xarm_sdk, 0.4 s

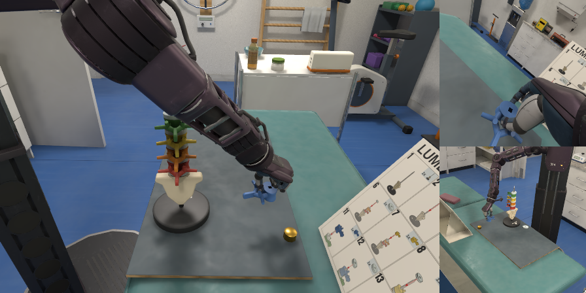R 335 -451 117, 8 15 -98, 86 -51 0, 16, tips 13 20 104, 13 59 105, 5 38 53, -8 36 47, -18 35 43. Base. Camera -80 -731 525, 57 63 -53, 75 -67 2
arm.set_servo_cartesian([334.5, -451.5, 117.4, -179.7, -10.0, 59.6])
arm.set_gripper_position(165)
arm.move_thumb(12.9, 20.0, 104.0)
arm.move_index(12.9, 58.7, 104.9)
arm.move_middle(5.4, 37.8, 52.7)
arm.move_ring(-8.2, 35.7, 47.3)
arm.move_little(-18.3, 34.9, 43.1)
base.move(0.0, 0.0, 0.0)

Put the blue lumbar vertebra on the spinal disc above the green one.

arm.set_servo_cartesian([335.2, -451.6, 157.0, -179.7, -10.1, 59.6])
arm.set_gripper_position(6)
arm.move_thumb(14.0, 34.9, 100.3)
arm.move_index(14.8, 43.6, 100.8)
arm.move_middle(5.4, 37.8, 52.6)
arm.move_ring(-8.2, 35.8, 47.1)
arm.move_little(-17.8, 34.1, 43.7)
